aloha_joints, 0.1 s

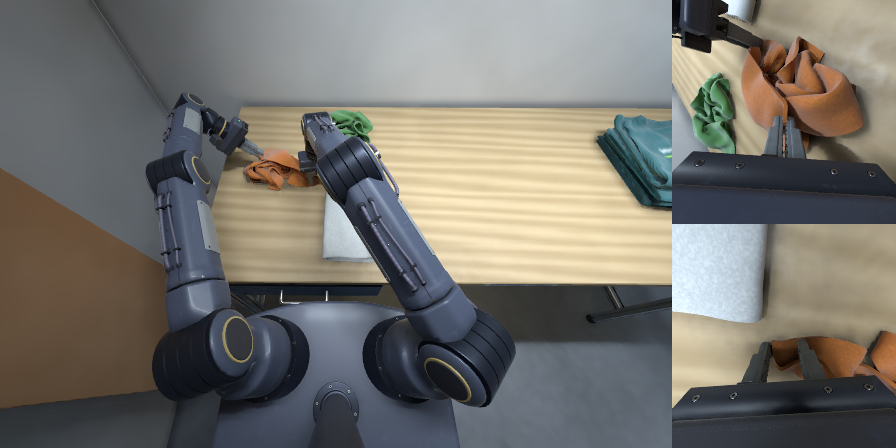R joints -39 81 -40 49 28 64 2, 597 65 814, 0 6 -100, -20 98 6, 34. L joints 17 77 -10 18 32 94 -3, 669 260 868, 0 -68 -73, -29 70 -65, 3. Torso joints 499. Base. Head 0 60. Camera 40 2 1496, 49 0 -87, 0 -100 0
[0.297, 1.339, -0.181, 0.306, 0.552, 1.639, -0.057, 0.03, -0.673, 1.422, -0.697, 0.855, 0.484, 1.124, 0.032, 0.31, 0.499, 0.000, 0.000, 0.000, 0.001, 1.052]

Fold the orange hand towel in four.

[0.296, 1.339, -0.180, 0.305, 0.552, 1.640, -0.056, 0.00, -0.670, 1.428, -0.698, 0.852, 0.482, 1.124, 0.032, 0.31, 0.499, 0.000, 0.000, 0.000, 0.001, 1.049]
